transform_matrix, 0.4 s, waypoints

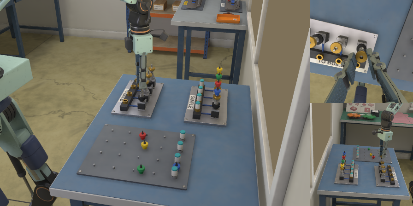R 475 273 116, 0 1 -100, 58 -82 0, 25. Base. Camera 863 -750 673, -27 82 -51, 95 31 0
matrix: 0.817 0.576 0.003 0.475 0.576 -0.817 0.006 0.273 0.006 -0.003 -1.000 0.116; gripper: 0.025
base: 0.000 0.000 0.000

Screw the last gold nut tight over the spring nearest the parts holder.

matrix: 0.817 0.576 0.004 0.474 0.576 -0.817 0.006 0.273 0.006 -0.003 -1.000 0.102; gripper: 0.017
base: 0.000 0.000 0.001
